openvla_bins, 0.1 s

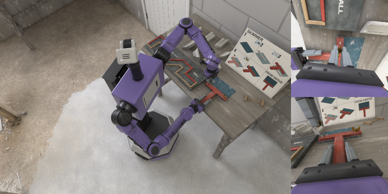R 441 12 1535, 78 -51 35, 62 64 -46, 37. L 457 -123 1529, 15 48 87, 86 -50 13, 14. Base. Camera 2266, -14 -48 -87

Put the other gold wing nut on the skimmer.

128 128 128 128 128 128 0 129 130 134 127 125 122 3 128 128 128
